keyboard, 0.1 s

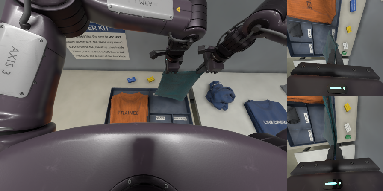R 301 405 354, -8 98 20, 1 -20 98, 5. L 128 406 354, 2 98 20, -1 -20 98, 4. Base. Head 0 63. Camera 783, 0 89 45, 100 0 0

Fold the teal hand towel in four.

R> x1 L> x4 B 0 -1 0.0
